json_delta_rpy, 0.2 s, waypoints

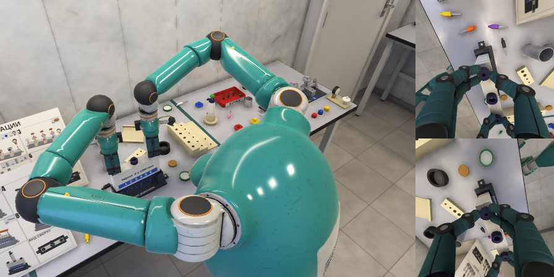R 405 -36 171, 0 0 -100, -78 63 0, 14, tips 0 -16 145, 12 15 146, -12 17 147. L 453 96 173, 0 1 -100, 79 -62 -1, 14, tips 0 16 145, 12 -15 146, -12 -14 146. Base. Camera -146 509 924, 38 -63 -67, -84 -55 4

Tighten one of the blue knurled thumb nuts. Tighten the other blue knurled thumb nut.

{"right": {"position": {"x": 0.0, "y": 0.0, "z": 1.0}, "rotation": {"roll": 0.0, "pitch": 0.0, "yaw": -26.5}, "grip": 0.00, "thumb": {"thumb_x": 0.0, "thumb_y": 14.9, "thumb_z": -6.1}, "index": {"index_x": 0.0, "index_y": -10.4, "index_z": -4.0}, "middle": {"middle_x": 0.0, "middle_y": -14.5, "middle_z": -5.7}}, "left": {"position": {"x": -0.6, "y": -1.0, "z": -0.2}, "rotation": {"roll": 0.0, "pitch": 0.0, "yaw": -27.0}, "grip": 0.00, "thumb": {"thumb_x": 0.0, "thumb_y": -13.7, "thumb_z": -5.9}, "index": {"index_x": 0.0, "index_y": 10.9, "index_z": -3.9}, "middle": {"middle_x": 0.0, "middle_y": 11.0, "middle_z": -4.0}}, "base": {"forward": 0.0, "left": 0.1, "turn_left": 0.0}}
